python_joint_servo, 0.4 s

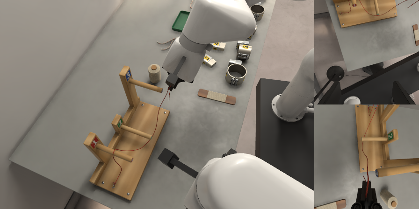R joints 42 -20 -28 139 2 37 -65, 497 -207 206, 30 26 -92, 94 -26 24, 0. L joints 43 -27 -10 127 2 71 10, 372 112 297, 7 -17 -98, -41 -90 13, 89. Camera 413 217 816, 17 -48 -86, -97 -21 -7
right.servo_j([0.729, -0.343, -0.492, 2.427, 0.036, 0.654, -1.133])
right.gripper.move(0.000)
left.servo_j([0.757, -0.467, -0.169, 2.208, 0.030, 1.240, 0.177])
left.gripper.move(0.089)

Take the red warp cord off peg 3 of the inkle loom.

right.servo_j([0.706, -0.370, -0.460, 2.628, 0.064, 0.497, -1.011])
left.servo_j([0.757, -0.467, -0.168, 2.208, 0.030, 1.240, 0.178])
